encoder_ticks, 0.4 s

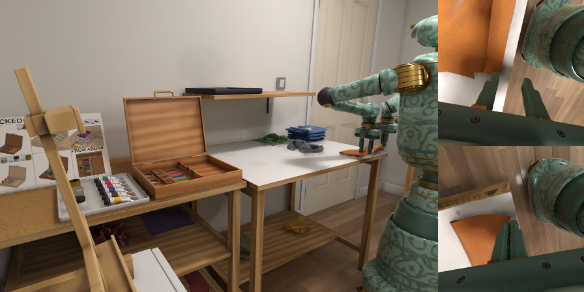R joints 91 34 -117 128 90 -83 32, 319 -130 54, 0 0 -100, -100 -2 0, 2. L joints 83 23 -110 123 92 -92 44, 300 68 42, -1 0 -100, -100 -2 0, 36. Torso joints 334. Base. Camera -529 1419 397, 85 -47 -23, -49 -87 0
3086,2440,717,3504,3072,1106,2409,2,2990,2315,793,3453,3090,1006,2546,36,334,0,0,2048

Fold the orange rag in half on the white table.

3086,2440,717,3505,3072,1106,2409,0,2976,2315,807,3376,3093,1030,2463,36,334,0,0,2048
